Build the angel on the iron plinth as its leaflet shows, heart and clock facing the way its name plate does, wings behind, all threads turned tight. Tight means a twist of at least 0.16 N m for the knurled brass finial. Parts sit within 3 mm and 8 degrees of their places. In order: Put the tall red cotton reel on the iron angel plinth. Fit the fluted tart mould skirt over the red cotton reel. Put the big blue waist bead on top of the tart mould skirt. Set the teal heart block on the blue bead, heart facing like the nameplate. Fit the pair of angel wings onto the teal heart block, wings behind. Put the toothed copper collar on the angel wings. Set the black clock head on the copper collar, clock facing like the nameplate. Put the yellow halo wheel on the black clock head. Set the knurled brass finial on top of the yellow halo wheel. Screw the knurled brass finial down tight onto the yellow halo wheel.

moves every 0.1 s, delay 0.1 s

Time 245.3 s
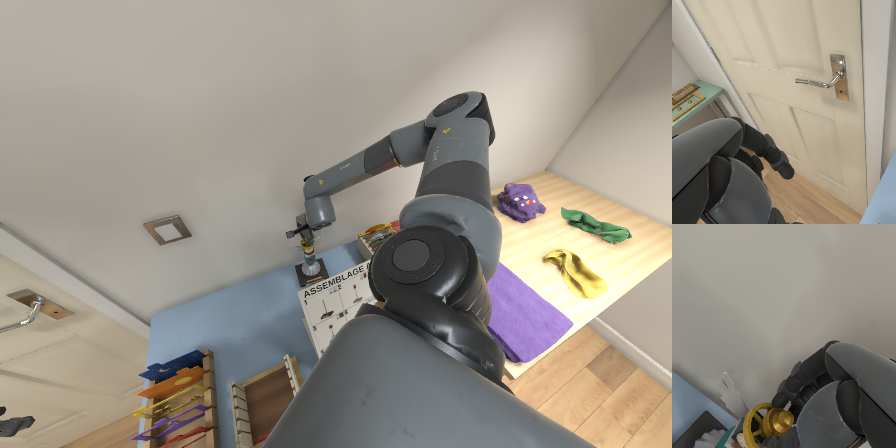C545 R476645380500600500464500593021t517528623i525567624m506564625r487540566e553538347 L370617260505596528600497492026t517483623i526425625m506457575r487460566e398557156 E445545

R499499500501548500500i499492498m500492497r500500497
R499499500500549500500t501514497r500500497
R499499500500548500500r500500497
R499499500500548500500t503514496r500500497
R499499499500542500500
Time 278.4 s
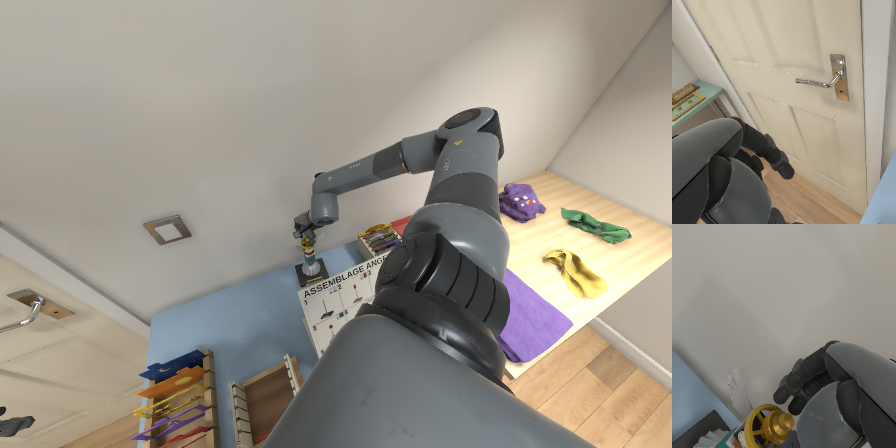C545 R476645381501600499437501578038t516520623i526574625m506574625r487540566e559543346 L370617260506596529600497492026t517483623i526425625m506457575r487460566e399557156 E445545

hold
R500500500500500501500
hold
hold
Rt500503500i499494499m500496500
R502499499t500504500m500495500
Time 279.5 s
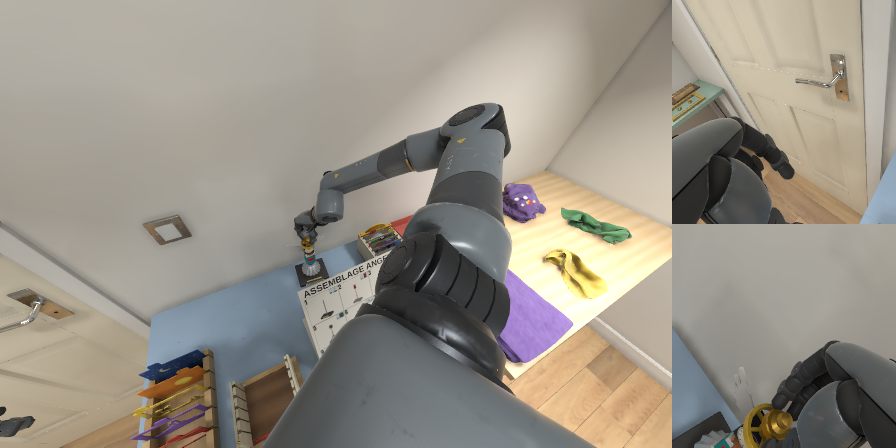C545 R476645380500600500431500572025t517525623i525567625m506567625r487540567e560542345 L370617260505596529600497492026t517483623i526425625m506457575r487460566e399557156 E445545

R501500500500510500500t500504500i500501500m500495500
R501500500500518500500t501502500i500497500m500498499
R500500499500532500500t501507498i499494499m500496498r500500498
R499500500500543500500t501511497i499491498m500495497r500500497
R498500500500547500500t502512497
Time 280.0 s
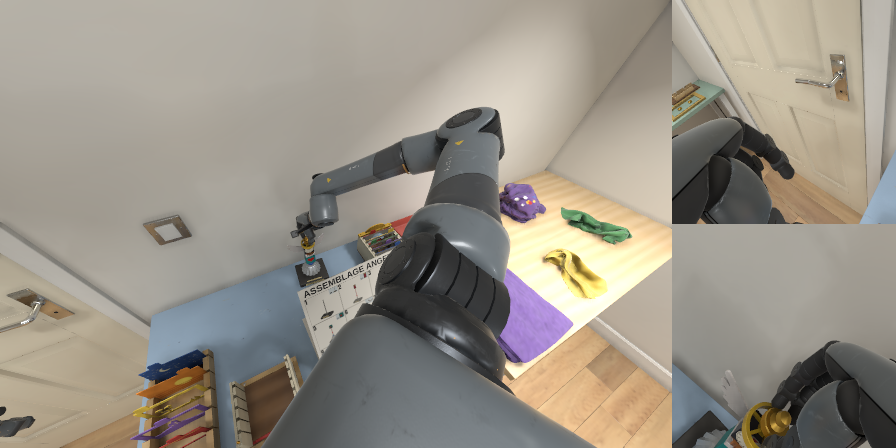C545 R476645381499600499456500590021t516528623i525567625m506563624r487540566e558544346 L370617260505596528600497492026t517483623i526425625m506457575r487460566e398557156 E445545

R498499500500548499500t502513497i499491498m500495498r500500497
R499499500500548499500t503514496r500500497
R499499500501548500500r500500497
R498499500501548500500r500500497
R498499500500543500500
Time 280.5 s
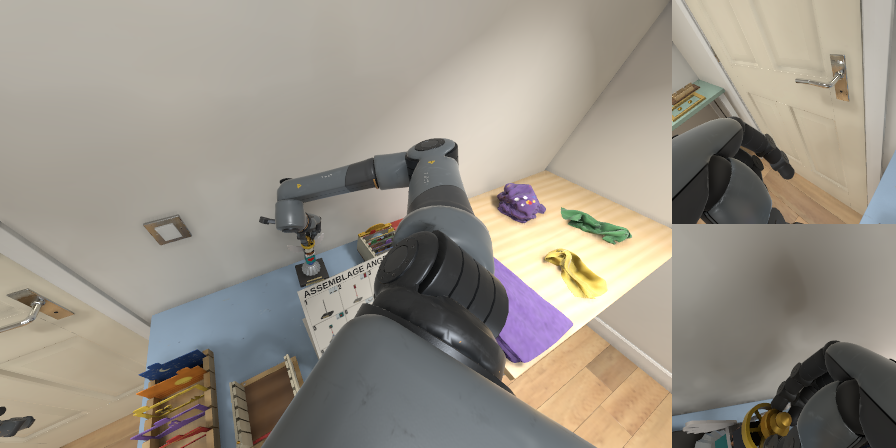C545 R476645381498600500541501591019t515528623i525565625m506561624r487540561e547559351 L371617260505596529600497492026t517483623i526425625m506457575r487460566e399557156 E445545

R498499500500524499500r500501497
hold
R499499500500501500500
Rt504513496r500501499
Rt504513497m500497499
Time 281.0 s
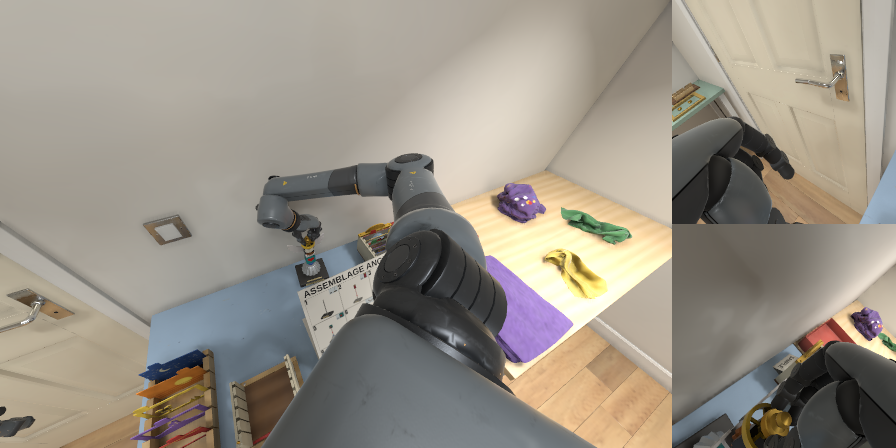C545 R476645381499600501574500568019t515528623i525565625m506562624r487541557e540566352 L370617260505596529600497492026t517483623i526425625m506457575r487460566e399557156 E445545

Rt502507498i500495498m500498499
R499499501499499500500t500502500i500499500m500499500
R499499501499497499500t500499500i500501500m500501500r500499501
R499499501499493499500t500499500i500501500m500501500
R499499501500485500500t500499500i500502500m500502500
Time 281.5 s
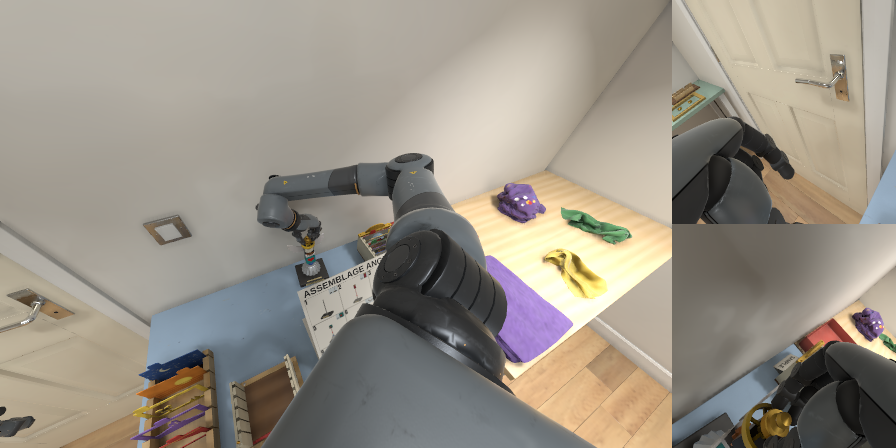C545 R476645381500600500572500569021t515527623i525567625m506563624r487542557e540566352 L370617260505596529600497492026t517483623i526425625m506457575r487460566e398557156 E445545

R500499501500469501500t500498500i500502500m500502500
R500499501500456501500t500493500i501507500m500509500r500500502
R501499500500451500500t501492500m500511500r500499505
R501500500499450500500t501495500m500507500r500499506
R501500501499450500500t501499500i500501500r500500506
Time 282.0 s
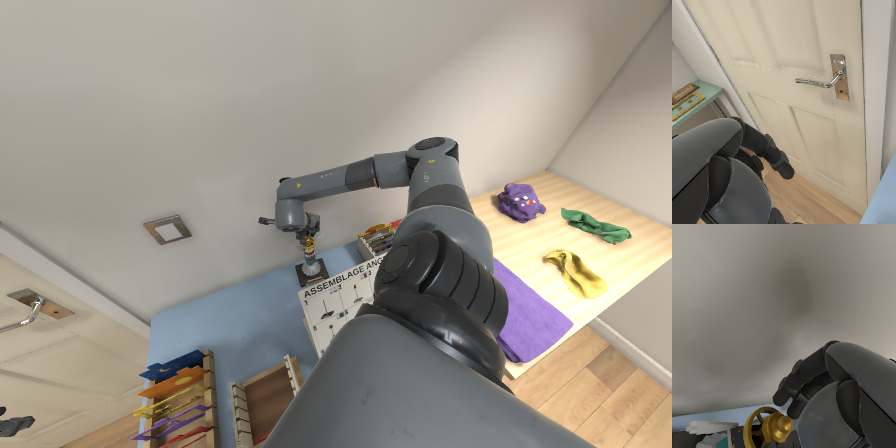C545 R476644381500600500520500598035t516521623i526573625m506572625r487541560e550556350 L370617260506596529600497492026t517483623i526425625m506457575r487460566e399557156 E445545

R500501501500452500500r500500504
R500501500499456501500
R500501500499461501500r500500501
R501501501500471501500
R500500502500486501500
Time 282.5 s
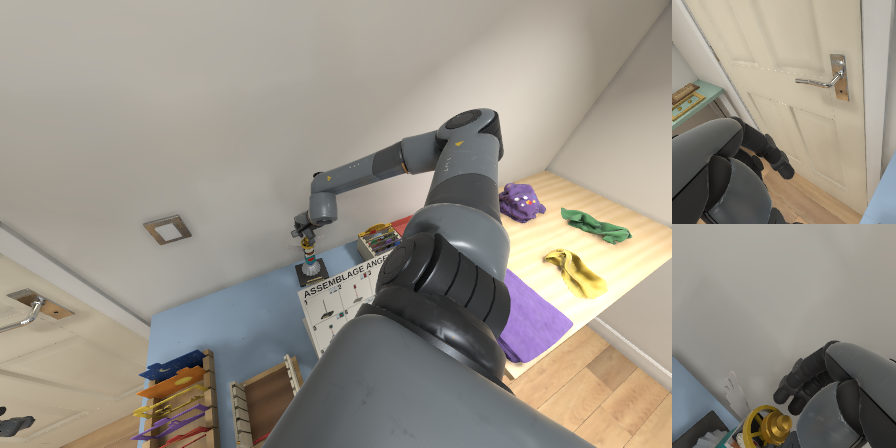C545 R476645381501600499439501579038t517519623i526574625m506574625r487540566e559543345 L371617260506596529600497492026t517483623i526425625m506457575r487460566e399557156 E445545

hold
hold
hold
R501500499t500504500i499494500m500495500
R503501497500501500500
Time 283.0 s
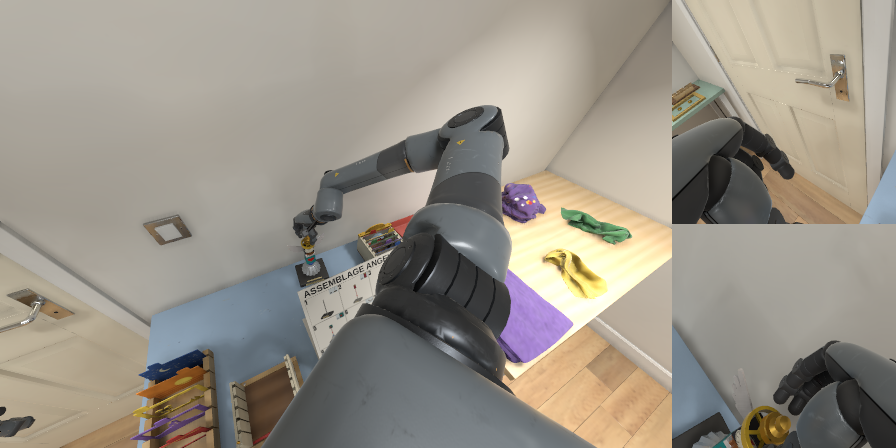C545 R476645381500600500429500571038t517519623i526574625m506574625r487540566e560543345 L371617260505596528600497492026t517483623i526425625m506457575r487460566e399557156 E445545

R503501497t500504500i499494499m500495500
R501500498500502500500t500503500i499494499m500495500
R500500499500503500500t500503500i499495500m500495500
R500500499500503500500t500503500i500501500m500495500
R500500499500507500500t500504500i500501500m500495500
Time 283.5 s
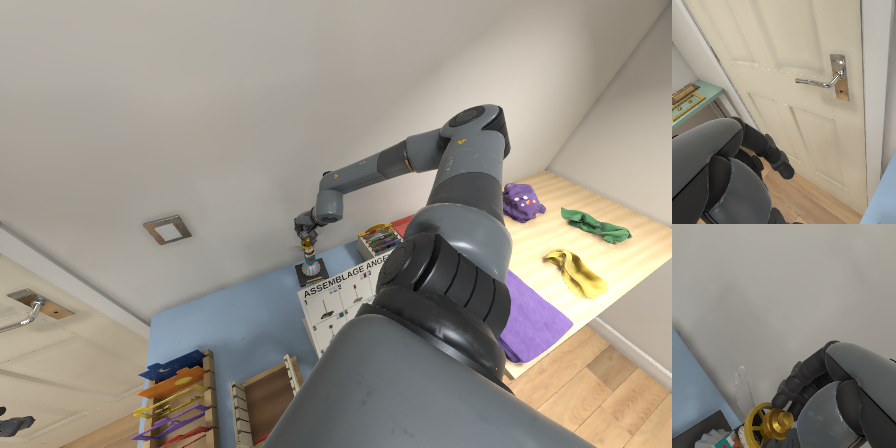C545 R476645380500600500432500573025t517525623i525567625m506566625r487540566e560542345 L370617260505596528600497492026t517483623i526425625m506457575r487460566e399557156 E445545

R501500500500512500500t500504500m500500499
R500500500500523500500t500501500m500501499
R500500499500537500500t501504499i500496499m500496499
R499500500500547499500t501509498i499494499m500493499r500500497
R499500500500551499500t501514496i499491498m500491497
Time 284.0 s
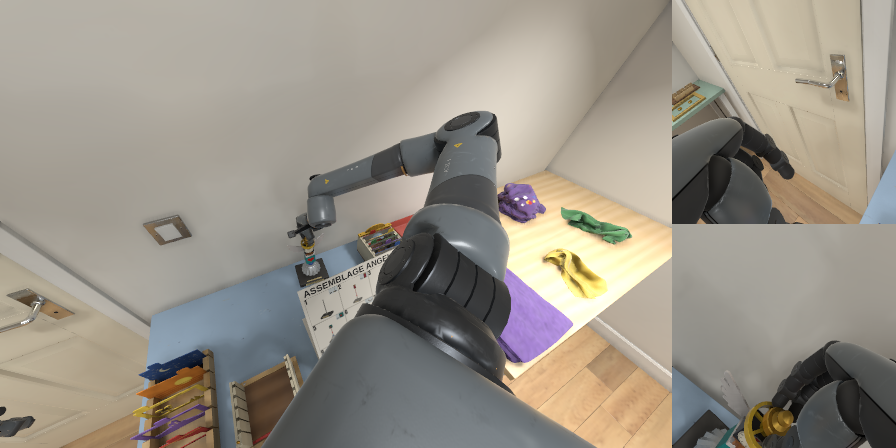C545 R476645380500600499461501592022t517528623i525568625m506565624r487540566e558546346 L370617260505596529600497492026t517483623i526425625m506457575r487460566e398557156 E445545

R499499500501551500500t502514496r500500497
R499499500501551500500t503515496i499492498m500493498r500500497
R498499500500543499500m500494498r500500497
R499499500500528499500r500500497
R499499500500517500500r500500497
